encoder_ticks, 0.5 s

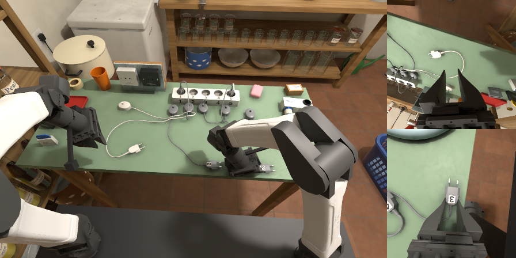R joints 37 31 111 55 114 -54, 334 -219 834, 4 -48 -87, -100 -8 0, 26. L joints -15 -3 117 51 77 7, 338 329 938, 31 -15 -94, -31 92 -25, 29. Camera 26 4 1496, 57 3 -82, 6 -100 0
2473,2397,3310,2676,3345,1436,26,1880,2013,3378,2625,2926,2131,29

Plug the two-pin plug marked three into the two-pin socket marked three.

2375,2282,3315,2720,3358,1354,16,1880,2013,3378,2625,2926,2131,29
